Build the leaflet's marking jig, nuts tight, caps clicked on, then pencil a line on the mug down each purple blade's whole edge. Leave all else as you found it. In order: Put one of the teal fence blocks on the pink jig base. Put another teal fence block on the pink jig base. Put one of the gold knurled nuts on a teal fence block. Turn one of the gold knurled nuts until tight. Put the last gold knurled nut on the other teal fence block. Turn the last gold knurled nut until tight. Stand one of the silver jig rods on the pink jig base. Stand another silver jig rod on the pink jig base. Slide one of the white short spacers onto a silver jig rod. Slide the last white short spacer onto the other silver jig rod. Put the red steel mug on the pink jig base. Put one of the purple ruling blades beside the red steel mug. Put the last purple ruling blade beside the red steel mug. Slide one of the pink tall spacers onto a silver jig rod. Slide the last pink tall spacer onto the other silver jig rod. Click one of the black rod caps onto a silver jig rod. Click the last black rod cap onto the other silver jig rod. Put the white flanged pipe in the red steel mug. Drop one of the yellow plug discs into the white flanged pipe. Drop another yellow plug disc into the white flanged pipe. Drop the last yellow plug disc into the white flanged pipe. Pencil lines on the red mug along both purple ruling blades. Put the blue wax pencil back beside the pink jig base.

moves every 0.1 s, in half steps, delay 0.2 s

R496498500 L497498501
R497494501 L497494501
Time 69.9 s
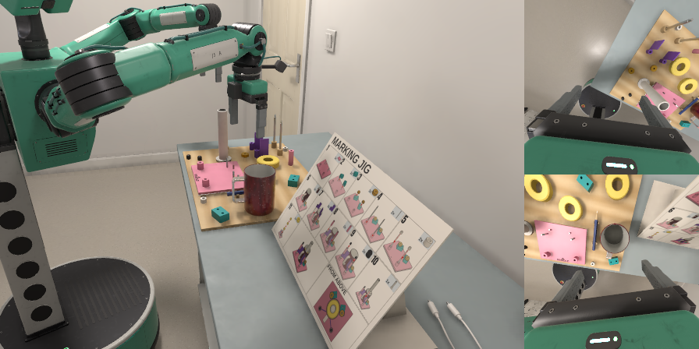C526 R491583479499600500558500418110e429540412 L453581605499600501558501419110e373538651

R497482501e503484503 L496484499e503488497
R496468499e504470501 L496468499e503470499
R496456499e502458501 L496456500e503460499
R496448500e502452505 L496448500e503458497
R497444501e502452505 L497446501e504458495
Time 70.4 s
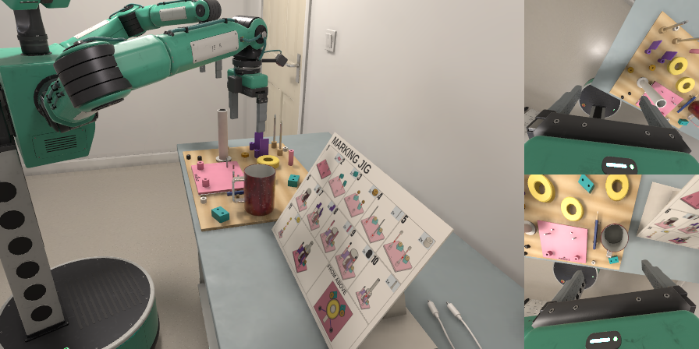C526 R491577479499600500558500418110e429534412 L453574605499600501558501419110e373532651

R497452501e503454503 L497452501e504458495
R496456500e501456503 L496456500e503460497
R496460499e502460501 L496460499e503462497
R496458499e504460501 L496460500e503462497
R496458500e503458503 L496458500e503462497
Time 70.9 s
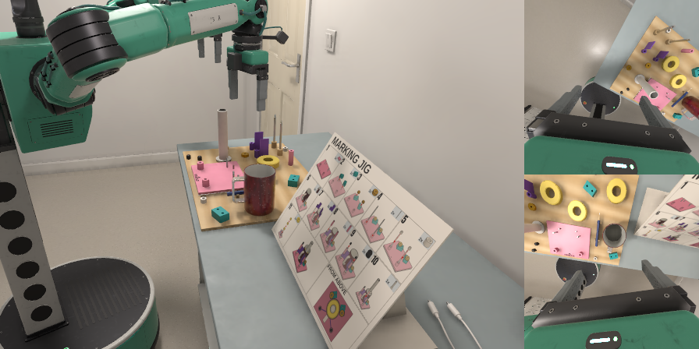C526 R491564479499600500558500418110e428522412 L453561605499600501558501419110e373520650

R496458500e503458503 L497458501e503464497
R496460500e503460503 L497460501e503464497
R497462501e504462501 L496464500e503466497
R497472501e504468500 L496472500e504470500
R496484499e504480500 L497486501e504482500
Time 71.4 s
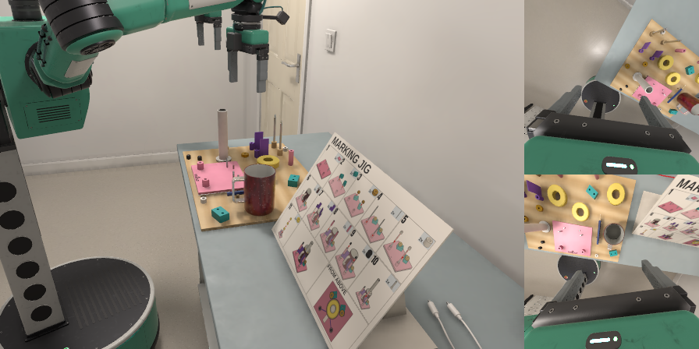C526 R491553480499600500558500418110e428511412 L453551605499600501558501419110e373509650

hold
R497498501
hold
hold
hold
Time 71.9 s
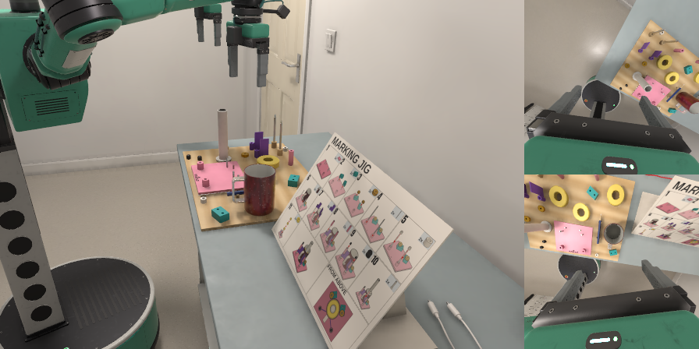C526 R491552479499600500558500418110e429509412 L453550606499600501558501419110e373507651

B500497498
B499490495
B499481491
B499472487
B498464482
B497457479
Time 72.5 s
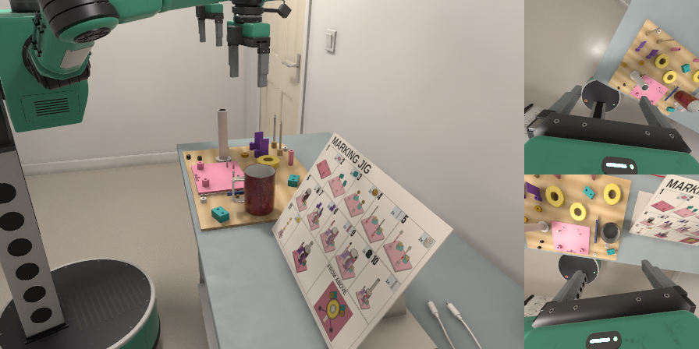C526 R493551472499600500556500417110e430509403 L458549599500600500557501418110e380507643

B496451476
B496446474
B496442472
B496439470
B495437469
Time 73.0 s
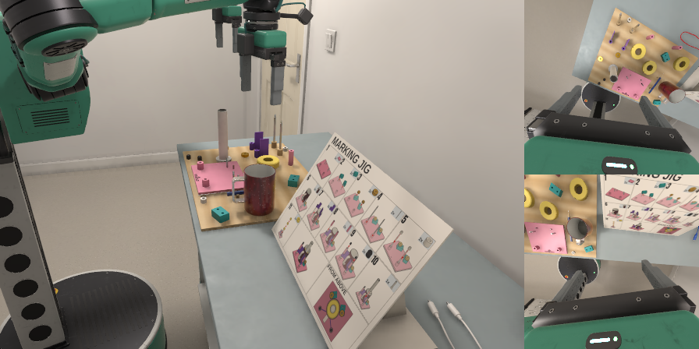C526 R501552434499600500549500413110e431509369 L477549563500600501549501413110e405507613

B495436468
B495436469
B496439470
B496442471
L496498505 B496446473
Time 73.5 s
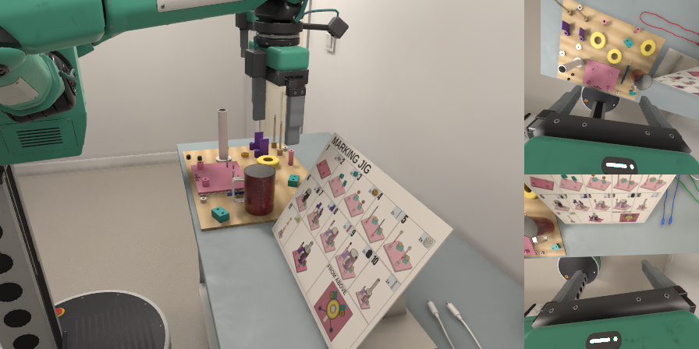C526 R506552383499600500538501407110e429509328 L497549514499600501538501408110e431507573

B497452477
B497459480
B498465483
B498473486
B499481491
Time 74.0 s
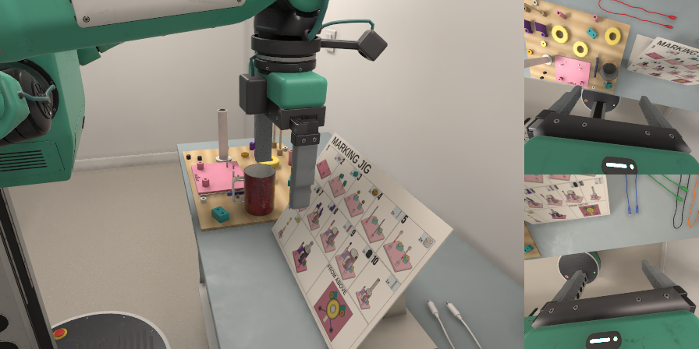C526 R505552344499600500529501404110e424508298 L509549476500600501530501404110e447507543

B499490495
hold
hold
hold
hold
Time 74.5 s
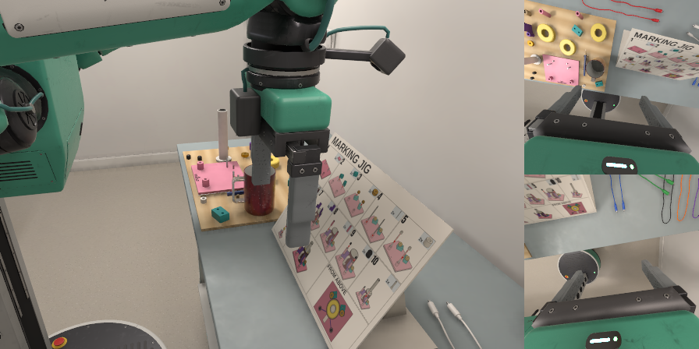C526 R504552334499600500527501404110e422508292 L511549466500600501527501404110e450507536

L498498495
hold
hold
hold
hold
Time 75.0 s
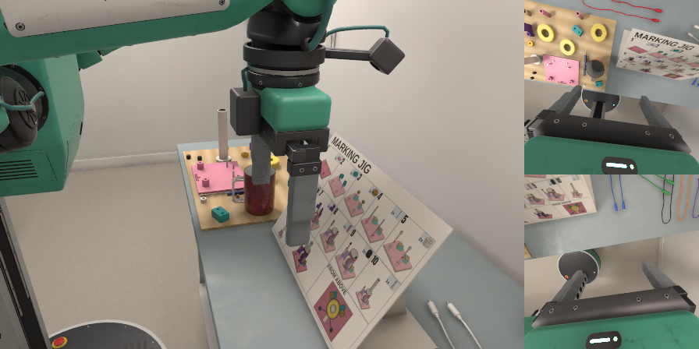C526 R504552334499600500527501404110e422509292 L511549465500600501527501404110e450507535

hold
L490508520
L481520544499500502500
L472534573
L465544592499500502500e469526582
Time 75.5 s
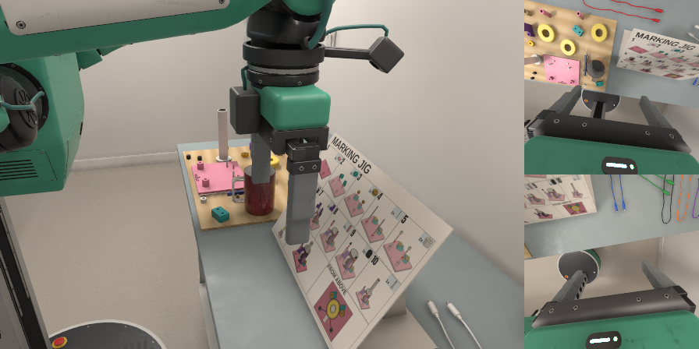C526 R504552334499600500527501404110e422509292 L510551468499600501527501404110e449508540

L459550602499500504500e460528588
L459550604499500504500e454532587
L459550602499500504500e452536582
L459552602498500506500e447538578
L460552605e442536574
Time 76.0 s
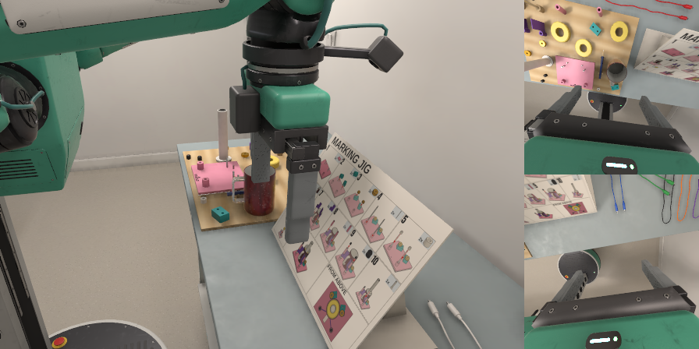C526 R504552334499600500527500404110e422509292 L500564494497600499527500404110e437516565

L461550603499500504500
L462544595500500504500
L466542583500500504500
L473532567
L478524552499500502500e467512524
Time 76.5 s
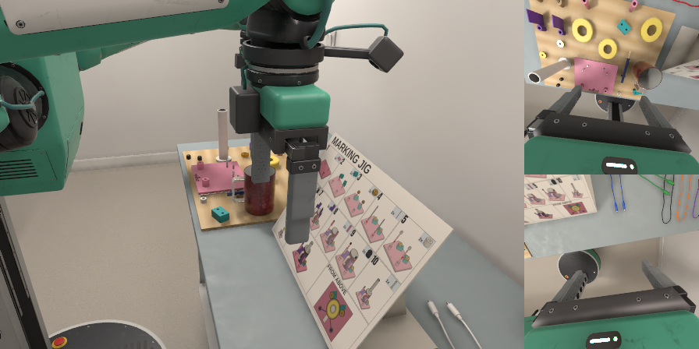C526 R504551334499600500527500404110e422509292 L490578521493600498527500404110e421526583

L485516533
L490508520
L494502511
hold
hold
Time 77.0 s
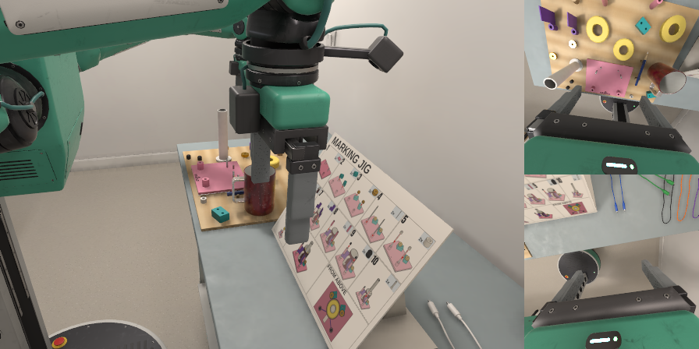C526 R504552334499600500527500404110e422509292 L486583531492600497527500404110e414528587

hold
hold
hold
L496498500
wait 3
L513516499500506500460
L531540492501512498460
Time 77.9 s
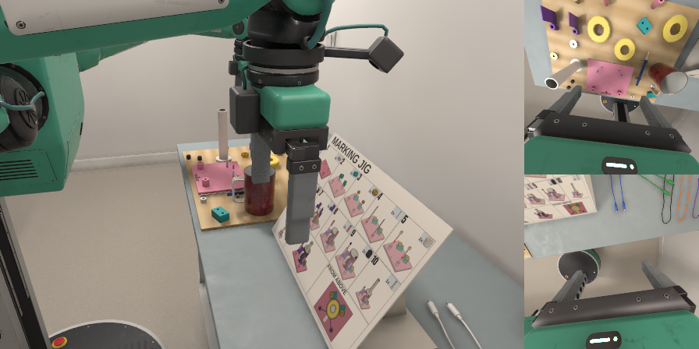C526 R504552334499600500527500404110e422509292 L486583531492600498527500404110e414528587

L552564487501518496460
L566582484501524496473
L571592482500528496500e560540461
L574594481500528494500e563540453
L575594481500528494500
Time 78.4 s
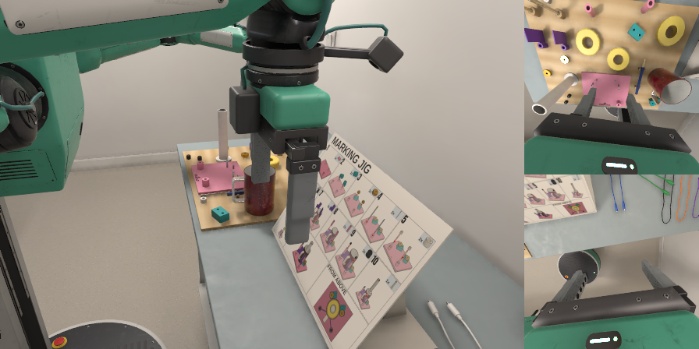C526 R504552334499600500527500404110e422509292 L499599528493600499511500401057e427536580

L575594481500528494500
L569588481500526494500
L559578484500524494500
L549562489500520494500e537536452
L538548491500514496500e528526459
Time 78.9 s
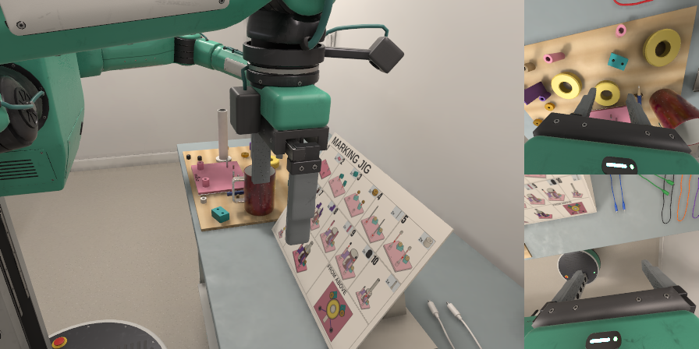C526 R504552334499600500527500404110e422509292 L519624522497600500485500401057e442550566

L524530494500510496500
L512516496
L506504500
hold
hold
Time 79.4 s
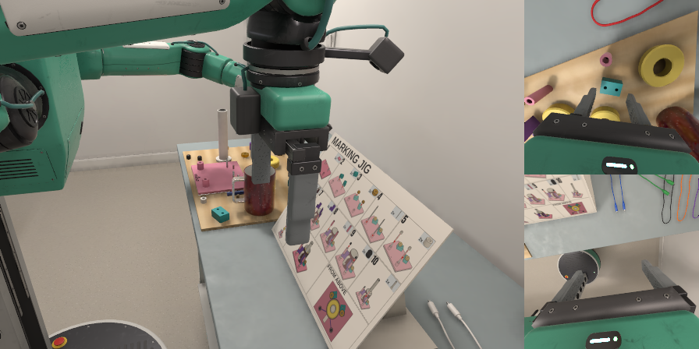C526 R504552334499600500527500404110e422509292 L527634520499600500475500403057e446554559

L497498501500502500500
hold
hold
L497516501
L497532503
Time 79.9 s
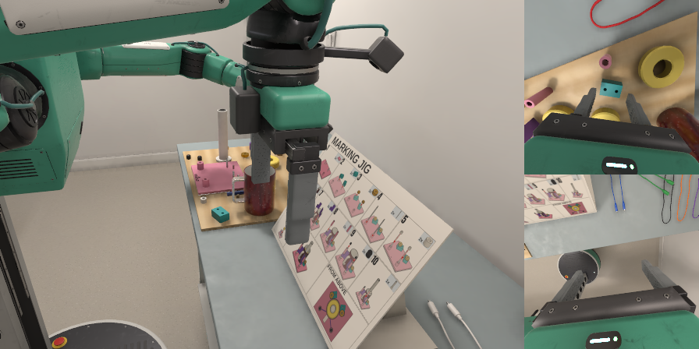C526 R504552334499600500527500404110e422509292 L527634520499600501474500403057e446555559

L499536504499498497500
L499532502
L497524501
L497512501
L497504503
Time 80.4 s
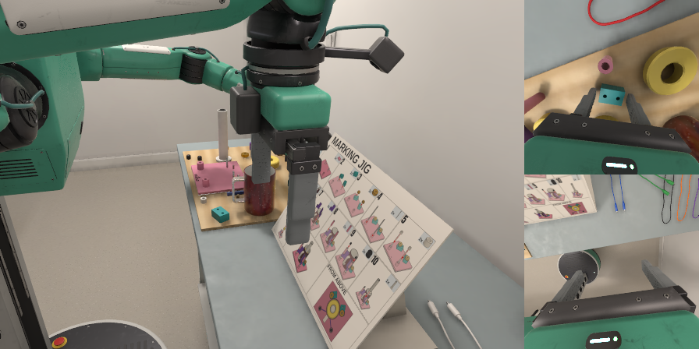C526 R504552334499600500527500404110e422509292 L527643521500600500475500403057e446560558

hold
hold
L497498501500500500477
hold
hold
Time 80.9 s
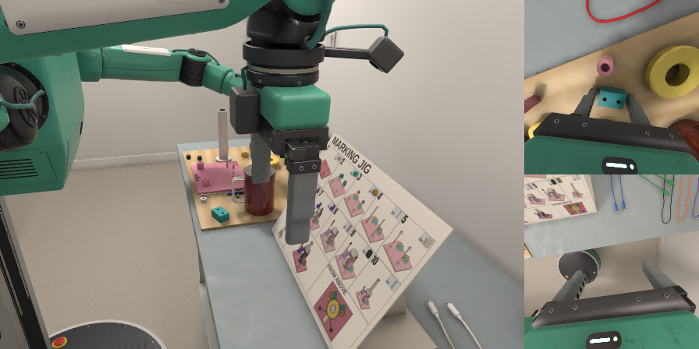C526 R504552334499600500527500404110e422509292 L527644521500600500475500403057e446560558

hold
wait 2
L497476501
L496456500
L480452501500504500500e491470518
L460458500500508500500e485470529
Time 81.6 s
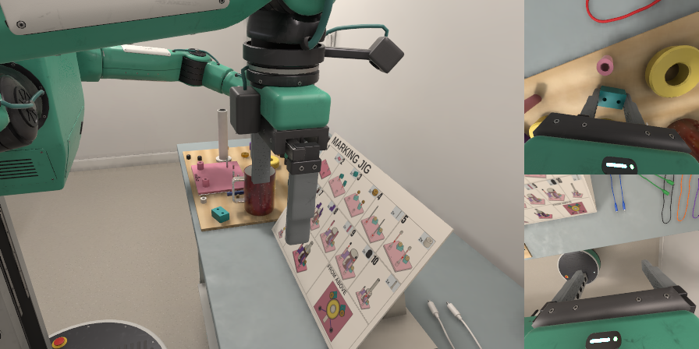C526 R504552334499600500527500404110e422509292 L527641521500600500475500403043e446558559

L432464500500514500500e465472549
L406470499499520502500e452476559
L394474498499522502500e445480560
L394478498499520502500e448482553
L409480498499518502500
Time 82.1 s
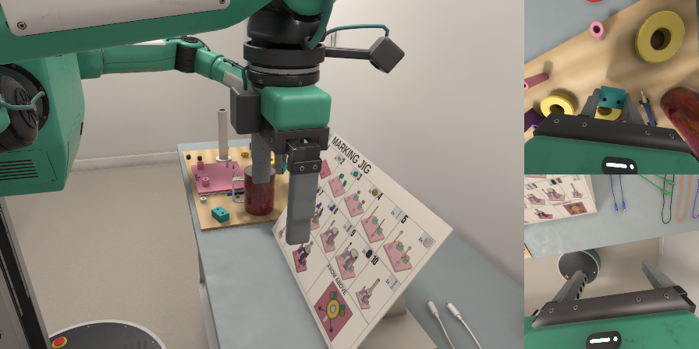C526 R504552334499600500527501404110e422509292 L510631520501600500463501407043e435550573

L423486499501516503500
L441490499501512503500
L455492500500508500500
L461492500500508500500
L461492500500508500500
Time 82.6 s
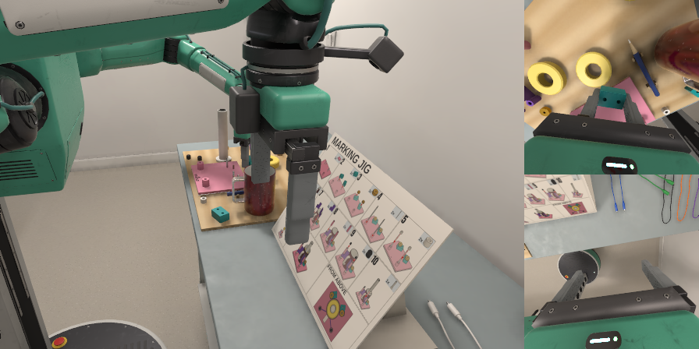C526 R504552334499600500527501404110e422509292 L489627519500600501450500413043e424547582

L464498499500506500500
L470504499500506500500
L482510502e497502501
L493512502e503502497
Le503500499
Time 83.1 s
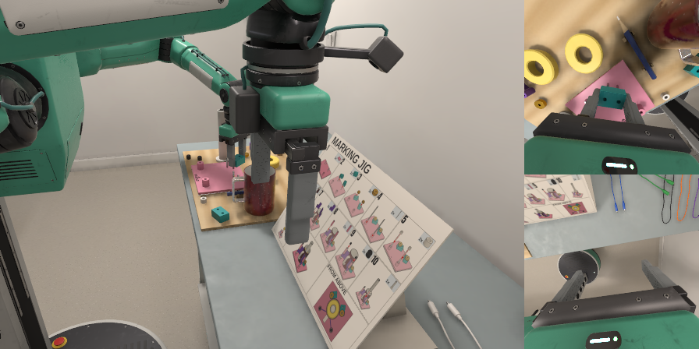C526 R504552334499600500527500404110e422509292 L481627519500600501445501417043e420547585

L497502501
hold
hold
L499510502499500502500
L500520500
